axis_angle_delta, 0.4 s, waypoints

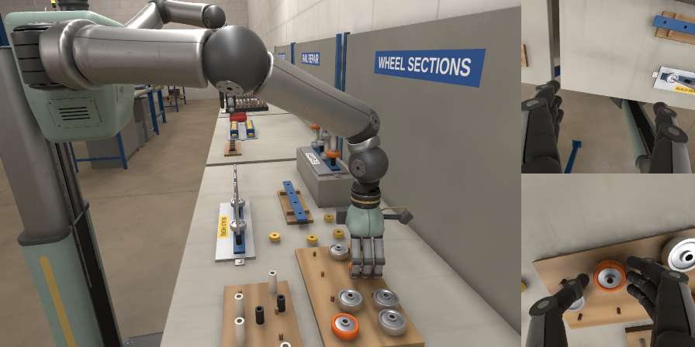R 638 -347 38, 0 0 -100, -23 -97 0, 53, tips 0 -37 145, 23 34 147, 0 34 147, -23 35 146. L 425 330 301, 0 0 -100, 0 -100 0, 126, tips 0 76 145, 23 -74 147, 0 -74 147, -23 -74 147. Base. Camera 332 -915 488, 15 93 -35, 98 -17 -5

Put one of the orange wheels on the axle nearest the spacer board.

right position: -0.1 0.0 -0.5; rotation: -0.44 -0.84 -0.33 0.1; gripper: 4.2; thumb: 0.0 1.2 -0.2; index: 0.0 -0.5 0.0; middle: 0.0 -0.6 0.0; ring: 0.0 -0.6 0.0
left position: 0.0 0.0 0.0
base: 0.0 0.0 0.0
